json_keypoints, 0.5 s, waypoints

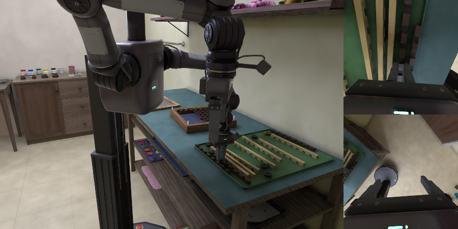R 433 -360 389, 0 0 -100, 0 -100 0, 110. L 400 136 28, 0 0 -100, -72 -69 0, 16. Base. Camera 495 -901 608, -29 90 -34, 95 31 0
{"right": {"points": [433.1, -360.1, 509.2, 432.9, -294.8, 389.4, 432.9, -424.8, 389.1]}, "left": {"points": [400.7, 135.5, 148.2, 387.5, 123.1, 28.3, 413.5, 148.0, 28.2]}, "base": [0.0, 0.0, 0.000]}

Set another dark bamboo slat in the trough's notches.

{"right": {"points": [433.1, -359.8, 509.2, 433.0, -294.6, 389.4, 433.0, -424.6, 389.1]}, "left": {"points": [399.9, 135.7, 164.5, 392.5, 128.6, 44.5, 407.2, 142.4, 44.5]}, "base": [0.0, 0.0, -0.001]}
